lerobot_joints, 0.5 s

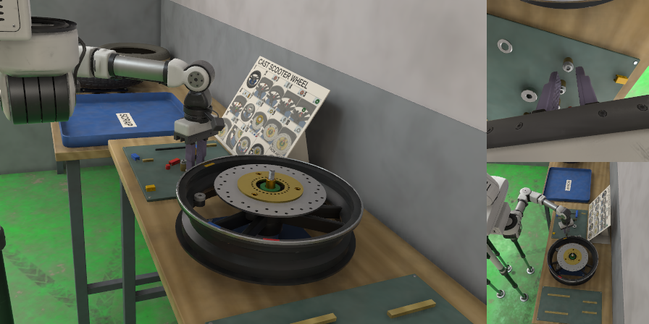R joints -94 86 94 123 95 89 31, 583 212 62, 0 0 -100, -87 -49 0, 24. Torso joints 648. Base. Camera 249 -801 541, 38 83 -40, 92 -38 8
{"j1.pos": -93.5, "j2.pos": 86.5, "j3.pos": 93.7, "j4.pos": 123.2, "j5.pos": 95.0, "j6.pos": 88.6, "j7.pos": 31.0, "grip.pos": 22, "t1.pos": 648.3, "forward.pos": 0.0, "left.pos": 0.0, "turn_left.pos": 0.0}

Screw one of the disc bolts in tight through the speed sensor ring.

{"j1.pos": -93.5, "j2.pos": 85.0, "j3.pos": 96.7, "j4.pos": 122.6, "j5.pos": 97.8, "j6.pos": 86.8, "j7.pos": 31.1, "grip.pos": 22, "t1.pos": 648.3, "forward.pos": 0.0, "left.pos": 0.0, "turn_left.pos": 0.0}
